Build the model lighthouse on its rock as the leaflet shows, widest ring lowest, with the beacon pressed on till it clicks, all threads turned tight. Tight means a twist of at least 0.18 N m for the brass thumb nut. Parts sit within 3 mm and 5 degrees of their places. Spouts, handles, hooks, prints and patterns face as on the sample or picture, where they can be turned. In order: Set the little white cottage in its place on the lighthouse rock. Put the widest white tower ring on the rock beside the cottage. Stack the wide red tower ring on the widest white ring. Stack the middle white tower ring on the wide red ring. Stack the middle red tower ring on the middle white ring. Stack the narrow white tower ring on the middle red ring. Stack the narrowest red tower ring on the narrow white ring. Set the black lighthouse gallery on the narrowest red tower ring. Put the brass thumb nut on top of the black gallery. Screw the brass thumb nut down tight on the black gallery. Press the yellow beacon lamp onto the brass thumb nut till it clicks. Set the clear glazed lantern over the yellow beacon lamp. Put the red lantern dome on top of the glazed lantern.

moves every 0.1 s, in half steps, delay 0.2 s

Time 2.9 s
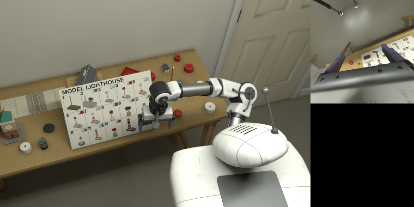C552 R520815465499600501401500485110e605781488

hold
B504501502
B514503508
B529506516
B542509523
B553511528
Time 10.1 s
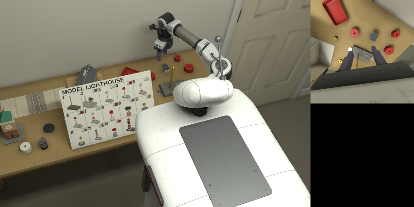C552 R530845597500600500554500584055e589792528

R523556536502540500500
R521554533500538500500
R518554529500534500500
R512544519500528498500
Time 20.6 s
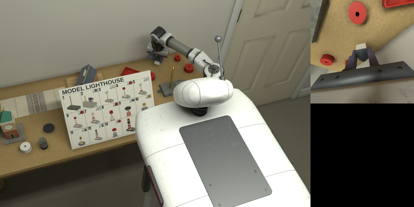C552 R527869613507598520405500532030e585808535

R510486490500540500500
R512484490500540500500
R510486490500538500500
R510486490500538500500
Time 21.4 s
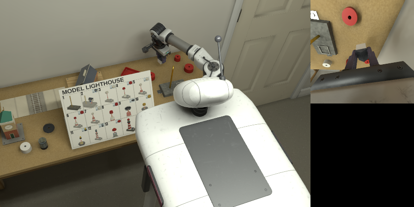C552 R532863609516598513438500579030e584803535

R511488488500538498500
R511488488500540498500
R511488486500540500500
R511488488500538500500
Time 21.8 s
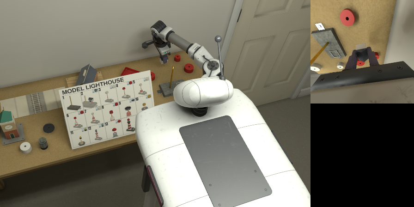C552 R534861607520598508463500593030e583801535

R513490488500538500500
R511490488500540500500
R511490486500540500500
R511490486500540500500
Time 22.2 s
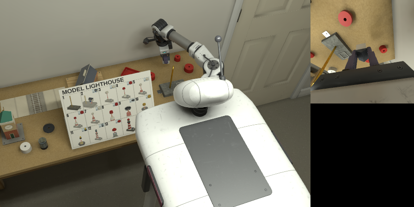C552 R536858604521598502490500600030e583799534

R513492486500538500500
R513492486500538500500
R511492486500540500500
R511492486500540500500
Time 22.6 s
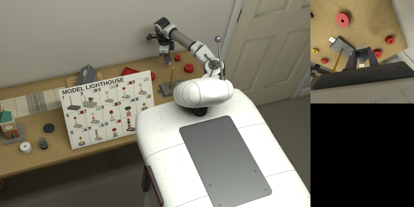C552 R539857602521598496519500598030e584798533

R511494486498538500500
R513494486498538500500
R512496484500540500500
R512496484500540500500
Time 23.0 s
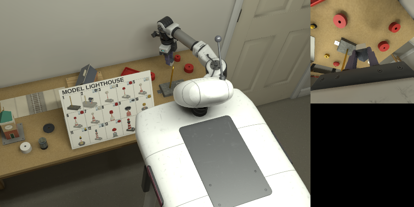C552 R541855599519598490546500589030e586797532

R511496486500538500500
R511496486500538500500
R511498486500540500500
R513498486500540500500
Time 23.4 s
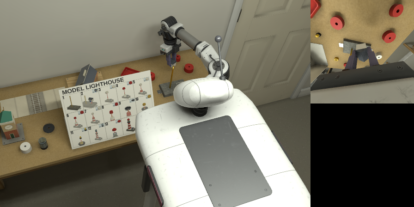C552 R544854596515598485569500572030e588796530

R511500486500540500500
R511500486500538500500
R511500486500538500500
R513500486498540500500
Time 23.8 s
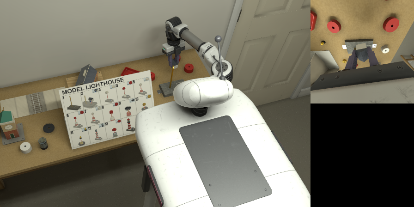C552 R546854593510598482587500549030e592796528

R513502486498540500500
R511504486500538500500
R511504486500538500500
R511504486500540500500
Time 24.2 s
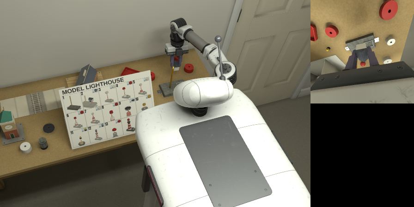C552 R549854590505598479597500523030e596795526

R511504488500540500500
R511506488500540500500
R511506488500538500500
R511506488500538500500e522504482
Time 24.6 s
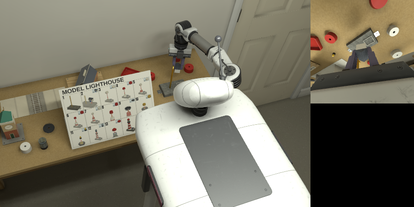C552 R551855587498598479600500494030e600794522

R511508488500540500500
R510510490500540500500
R510508490498538500500
R508508491500536500500
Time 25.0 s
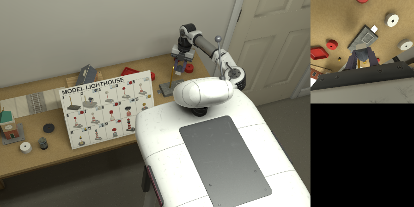C552 R553856585493598481594500466030e605795518

R505506495500524500500
hold
hold
R505504495500516500500
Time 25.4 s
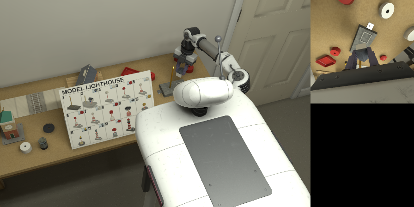C552 R555858583488598483583500444030e608794515

R508510491500532500500
R510512492500538500500
R508512491500538500500
R508514493500540500500
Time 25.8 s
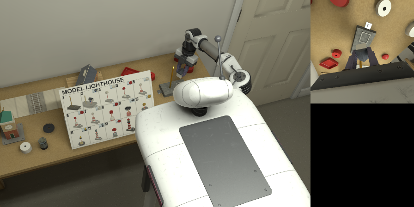C552 R556859582486598484576500435030e609793513

R508514493500540500500
R505514495500538500500
R505514497500536500500
R502512498500528500500
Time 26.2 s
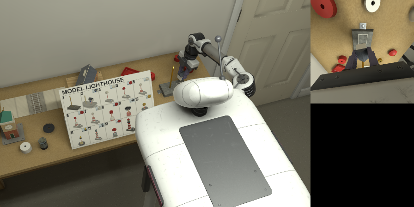C552 R558862581482598489555500416030e612792509

R500510498500520500500
hold
R502502500500504500500
hold
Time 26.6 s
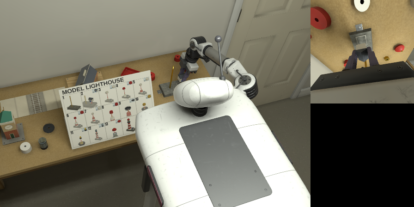C552 R558864580480598493536500407030e614791506

hold
hold
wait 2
R498518500
R498534498
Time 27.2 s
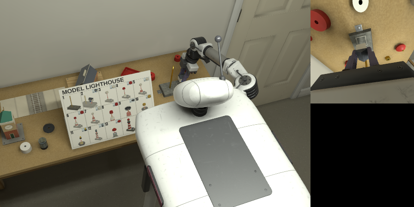C552 R558865580480598493534500406030e614791506

R498542498
R500538500
R500530500
R500522500
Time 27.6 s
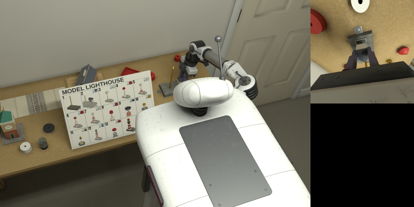C552 R558871580480598493534500406030e614794507

R498516500
R500514500
hold
hold
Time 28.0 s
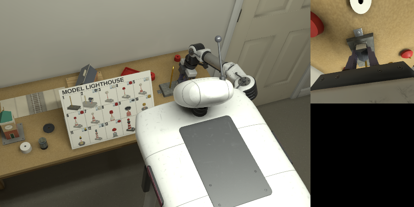C552 R558876580480598493534500406030e614796508

hold
R500504500500500500514
hold
hold
hold
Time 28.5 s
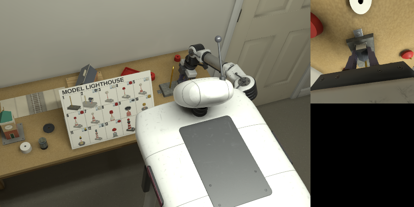C552 R558876580480598493534500406030e614796508

hold
hold
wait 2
R504488501501492496500
R508476502504482491500
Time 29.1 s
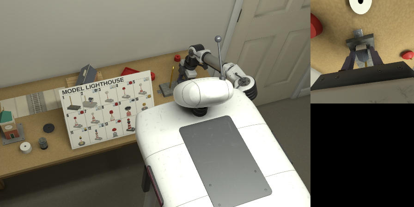C552 R558877580480598493534500406044e615797508

R514466503507474487500
R516464501507470487500e495480497
R512474501504480491500e507514497
R504490501501492496500e518554502
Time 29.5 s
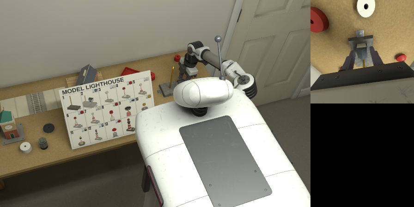C552 R560871581488599494547501412044e613793508

Re522574503
R500500502500500500500e520584504
Re516584501
R500500500e507584508
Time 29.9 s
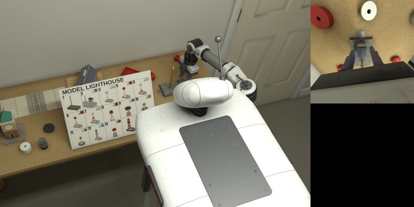C552 R561869581491599494553500415044e616801508

Re502586509
R498500502e494586509
Re490584508
Re483580511
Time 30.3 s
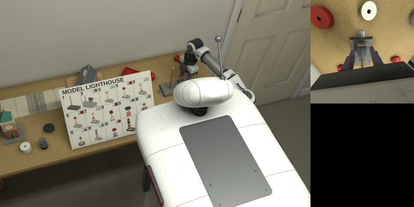C552 R562869581491599494552500415044e618819509

R500500500502498498500e479580510
Re473578511
R506490499503492497534e480550508
R516476499506480491500e495506503
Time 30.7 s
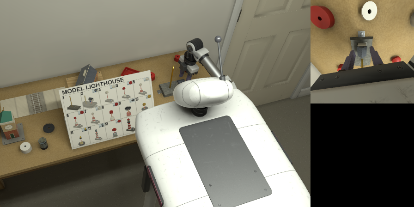C552 R562869581491599495553500415044e614840511

R528466496509470486500e511474496
R534464493511466486500e519468488
R537470490513464486500e523476478
R540476486513464486500
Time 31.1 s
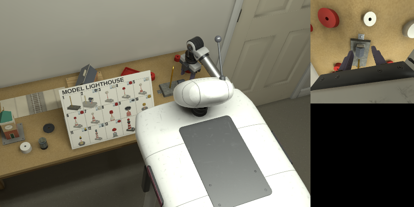C552 R566864580498600499565500424061e614840511

R541484480513464488500
R540488476514466491500
R536490473516466491500
R533492468516466491500
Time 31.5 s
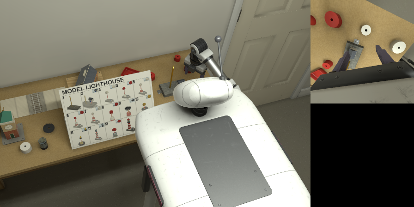C552 R574859577506599509583500443078e619836505

R530494467516466491500
R528496465516466493500
R524498464517464496500
R522498464517464496500
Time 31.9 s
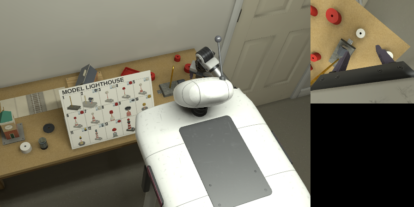C552 R581858570509597523594500465078e626837493

R520498463517466498500
R520502463519466498500
R520506463518466500500
R520508463518466500500
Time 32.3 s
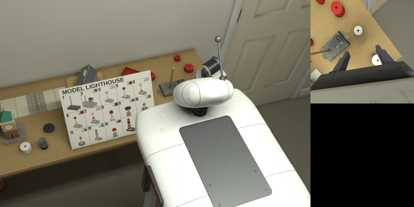C552 R586857563504593537600500490078e631842477

R520510463518466502500
R518512465518466504500e476568421
R514510474514472503500e473566447
R507504487e484536478
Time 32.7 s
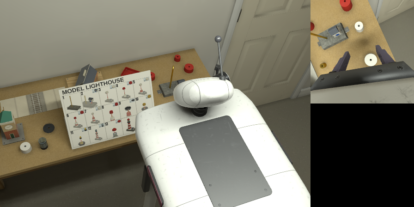C552 R590859555493587549599500515078e630852458

Re497510497
R500500500500500500500
hold
hold
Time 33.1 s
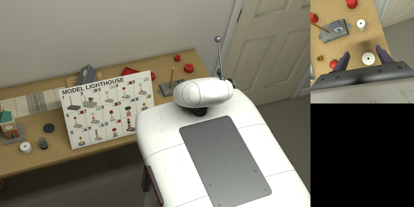C552 R591860552487585552597500525078e627861451

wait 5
R500500502500490500500
R501498506502480502500
R500498508503470505500
R500498508503464505500
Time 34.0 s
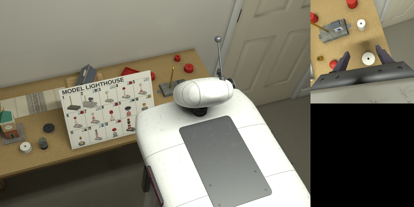C552 R591860552486585551596500527078e627861451

R503498507503462505500
R503498505503462505500
R503500505503460507500
R505500505503460507500
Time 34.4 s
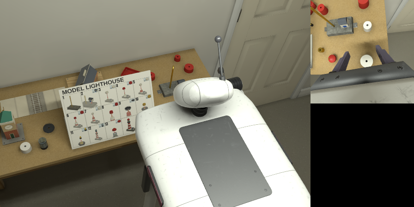C552 R592860554471583548587502549078e626861452

R507500504503462505500
R506500501503462505500
R506502499503460505500
R508504500503460505500
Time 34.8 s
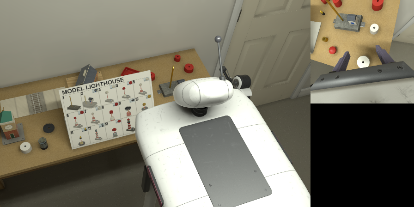C552 R593860555455581539569504572078e627861456

R509504498503462505500
R507504495503462505500e508480520
R508506493503462505500e516460510
R508508493503462505500e521448509
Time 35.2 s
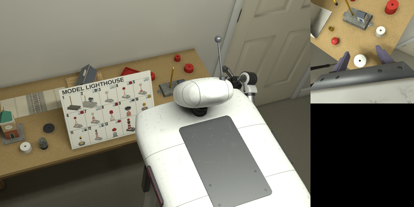C552 R594860555443578526546505589078e627860461

R508508491503462505500e515456514
R506508491503460505500e515454517
R506508491503460505500e515446517
R508510490501462504500e514440519
